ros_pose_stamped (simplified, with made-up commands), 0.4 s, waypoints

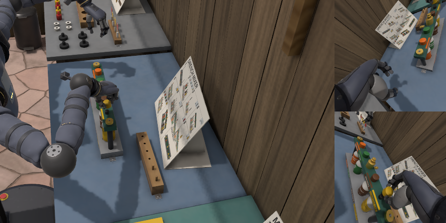R 466 -95 218, 13 11 -99, 75 63 17, 21, tips 15 29 124, 24 65 125, 5 64 125, -11 43 56, -22 42 51. L 507 405 252, 0 0 -100, -77 64 0, 43, tips 14 -18 124, 24 -75 125, 6 -75 125, -10 -40 66, -21 -39 59. Base. Camera 315 -1221 1129, 26 72 -64, 96 -29 5
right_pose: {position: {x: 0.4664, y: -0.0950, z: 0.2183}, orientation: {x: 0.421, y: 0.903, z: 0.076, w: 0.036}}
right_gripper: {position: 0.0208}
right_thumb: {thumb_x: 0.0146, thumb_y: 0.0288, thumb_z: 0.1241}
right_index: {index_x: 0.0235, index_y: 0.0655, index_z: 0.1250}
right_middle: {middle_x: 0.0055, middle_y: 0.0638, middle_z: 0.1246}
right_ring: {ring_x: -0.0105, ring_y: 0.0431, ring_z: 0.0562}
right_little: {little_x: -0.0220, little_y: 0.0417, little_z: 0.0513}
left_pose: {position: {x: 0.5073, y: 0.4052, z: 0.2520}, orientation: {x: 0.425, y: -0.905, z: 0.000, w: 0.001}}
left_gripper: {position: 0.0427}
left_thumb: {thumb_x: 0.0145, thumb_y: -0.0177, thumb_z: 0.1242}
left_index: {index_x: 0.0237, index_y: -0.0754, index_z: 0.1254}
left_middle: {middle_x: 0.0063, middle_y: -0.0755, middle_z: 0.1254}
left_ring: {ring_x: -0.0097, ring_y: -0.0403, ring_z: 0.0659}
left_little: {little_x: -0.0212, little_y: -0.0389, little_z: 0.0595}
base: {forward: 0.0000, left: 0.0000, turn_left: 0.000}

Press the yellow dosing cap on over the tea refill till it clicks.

right_pose: {position: {x: 0.4660, y: -0.0949, z: 0.2090}, orientation: {x: 0.420, y: 0.903, z: 0.077, w: 0.036}}
right_gripper: {position: 0.0061}
right_thumb: {thumb_x: 0.0157, thumb_y: 0.0537, thumb_z: 0.1151}
right_index: {index_x: 0.0219, index_y: 0.0540, index_z: 0.1217}
right_middle: {middle_x: 0.0059, middle_y: 0.0527, middle_z: 0.1200}
right_ring: {ring_x: -0.0107, ring_y: 0.0434, ring_z: 0.0560}
right_little: {little_x: -0.0213, little_y: 0.0409, little_z: 0.0509}
left_pose: {position: {x: 0.5072, y: 0.4051, z: 0.2520}, orientation: {x: 0.425, y: -0.905, z: 0.000, w: 0.001}}
left_gripper: {position: 0.0425}
left_thumb: {thumb_x: 0.0146, thumb_y: -0.0178, thumb_z: 0.1242}
left_index: {index_x: 0.0242, index_y: -0.0752, index_z: 0.1256}
left_middle: {middle_x: 0.0065, middle_y: -0.0747, middle_z: 0.1254}
left_ring: {ring_x: -0.0097, ring_y: -0.0404, ring_z: 0.0657}
left_little: {little_x: -0.0210, little_y: -0.0389, little_z: 0.0591}
base: {forward: 0.0001, left: 0.0000, turn_left: 0.000}
